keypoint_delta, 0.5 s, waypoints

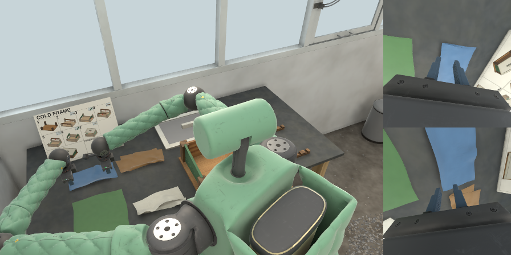R -468 1155 1082, -9 97 22, -37 -24 90, 29. L -639 1156 1011, -9 97 23, -37 -24 90, 31. Base. Camera 1235, -2 63 77, 100 3 0

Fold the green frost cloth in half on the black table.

R487475531523495446522519448 L488474531521521447523496445 B500500500
